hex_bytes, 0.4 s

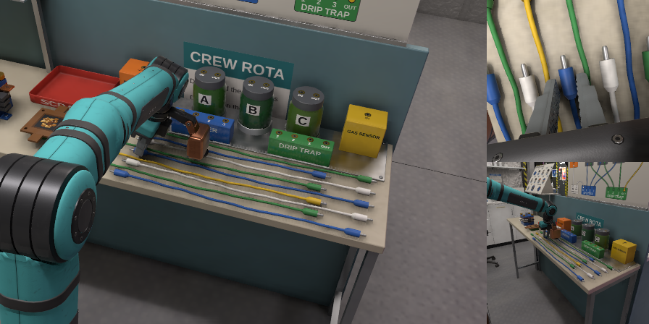R -192 836 968, -30 95 8, 25 0 97, 20. Camera 860, 5 67 74, 100 -7 0

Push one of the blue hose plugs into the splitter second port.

7EE7FA849800800800DAC
